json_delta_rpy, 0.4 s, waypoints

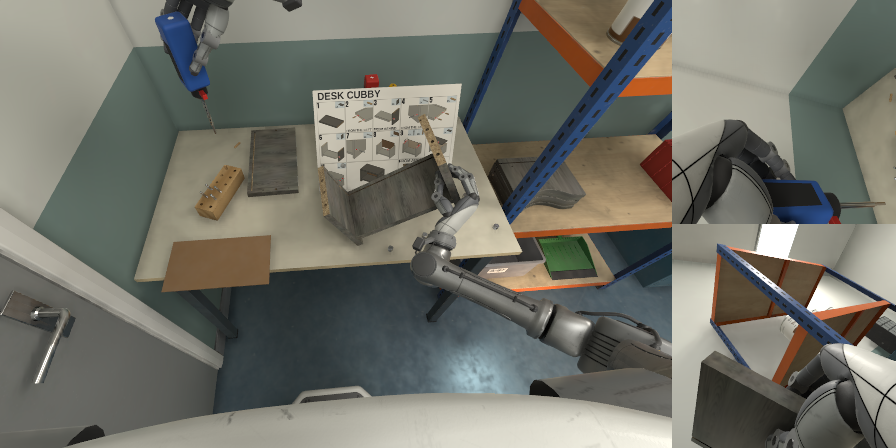R 612 -314 1029, 98 12 19, 1 -86 50, 11, tips 16 34 133, 24 61 135, 8 62 136, -11 62 131. L 675 191 1290, -26 52 -81, -87 -49 -4, 35, tips 14 -22 133, 25 -73 136, 6 -73 136, -11 -73 131. Base. Head -5 56. Camera 128 -8 1571, 55 -5 -83, -9 -100 0

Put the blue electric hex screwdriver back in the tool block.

{"right": {"position": {"x": -1.1, "y": -41.7, "z": -49.5}, "rotation": {"roll": 12.5, "pitch": 0.2, "yaw": -0.4}, "grip": 0.00, "thumb": {"thumb_x": 2.8, "thumb_y": 54.1, "thumb_z": -34.7}, "index": {"index_x": -4.8, "index_y": -35.2, "index_z": -21.7}, "middle": {"middle_x": -1.5, "middle_y": -13.8, "middle_z": -6.6}, "ring": {"ring_x": 0.3, "ring_y": -7.2, "ring_z": -2.4}}, "left": {"position": {"x": -0.2, "y": -0.2, "z": 0.7}, "grip": 0.19, "thumb": {"thumb_x": 12.0, "thumb_y": -60.0, "thumb_z": -32.0}, "index": {"index_x": -3.9, "index_y": 36.0, "index_z": -16.7}, "middle": {"middle_x": 0.1, "middle_y": 19.3, "middle_z": -8.1}, "ring": {"ring_x": 0.2, "ring_y": 9.5, "ring_z": -2.2}}}
